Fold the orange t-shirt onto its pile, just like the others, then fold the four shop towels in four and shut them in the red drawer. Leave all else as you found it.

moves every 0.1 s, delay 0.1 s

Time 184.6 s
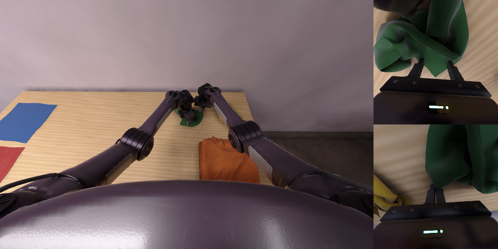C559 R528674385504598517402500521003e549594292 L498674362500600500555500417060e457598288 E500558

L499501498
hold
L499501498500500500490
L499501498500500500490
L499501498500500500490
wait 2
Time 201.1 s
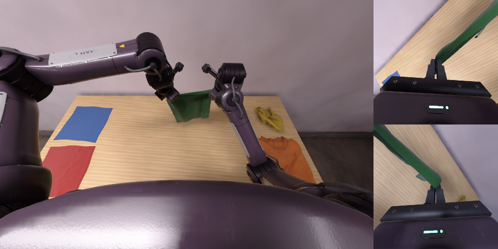C558 R534610356499589546558463572003e567614267 L480610355501588547570533437004e410541301 E500558

hold
hold
hold
hold
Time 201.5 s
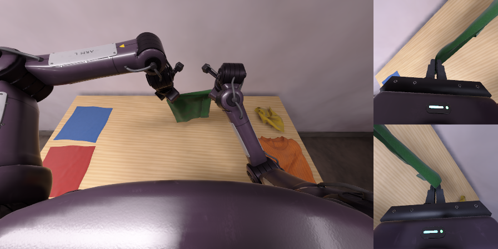C558 R534610356499589546558463572003e567614267 L480610355501588547570533437004e410541301 E500558

hold
hold
hold
R505507489501503501500 L507508503500506504500e509498504
R509516479503506503500 L514517508500512507500e518498508
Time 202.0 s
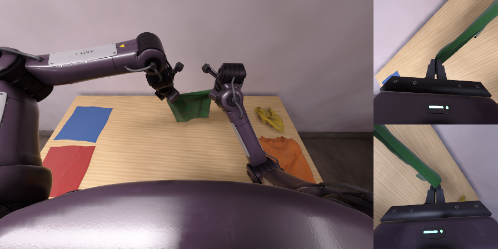C558 R534610356499589546558463572003e567614267 L480610355501588547570533437004e410541301 E500558

R512520475503507504500 L519519509500515508500e520505509
R512519475502507504500 L520518509501515508500e521507509
R511518476502507503500 L518519509501515508500
R509519476503507503500 L517520510500515508500
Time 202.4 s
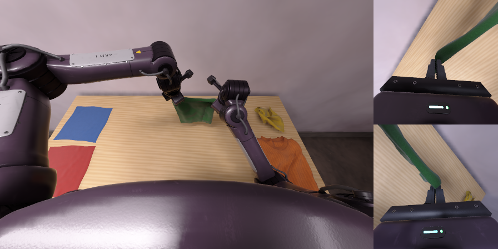C558 R538617348499587549566463566003e573618254 L486616358501588547555539426004e418541304 E500558

R507519476502507503500 L516520508500515508500
R506520475501507503500 L515521506499514508500
R504521475499506503500 L514522501498513507500
R501522475497505503500 L513523497496513506500
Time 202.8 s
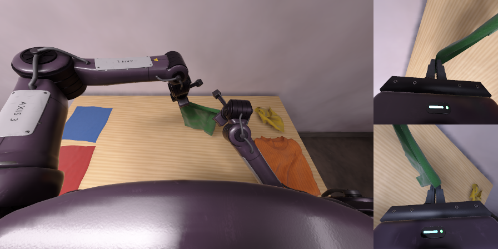C558 R542626337501585552575465556003e580619240 L495626363501589546530544415004e427544307 E500558

R499522475496505503500 L512523496495513506500
R497523475496506503500 L509523495495512506500
R493523476496506502500 L503523492496509504500
R490522478495505502500 L496522489496507503500e503508500
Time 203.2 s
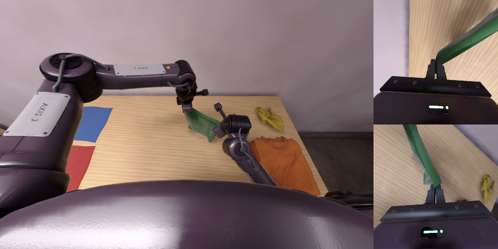C558 R541637327500588548581472551003e582618229 L500636361501592539509539408004e434548309 E500558

R486521479494504502500 L488523486495504502500e496506500
R481521479494504502500 L482522484496502501500
R481521480493505501500 L480522483496501501500
R481521480493505502500 L480521483496500501500
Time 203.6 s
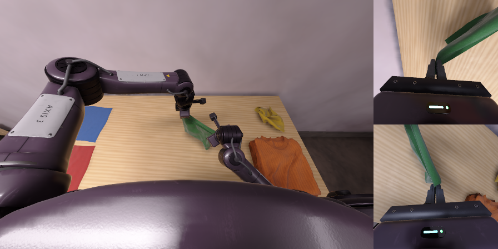C558 R535646318501591541585478548003e587616229 L497646355501595532501532405004e432550309 E500558

R481521480493505502500 L481522483495501500500
R480521479493504502500 L481522483495501500500
R481521480493504501500 L481522482496501501500
R481521480493505502500 L481522482496501501500
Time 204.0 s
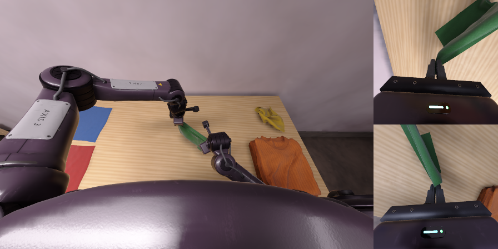C558 R528655310501595532589485543003e587616232 L489655348501597525500525403004e426555307 E500558

R481521481493505502500 L481521483496500500500
R481521480493505501500 L481521482496500500500
R481520480493505500500 L480521481496500501500
R481520480493505501500e479504499 L480522481496500501500e490507495
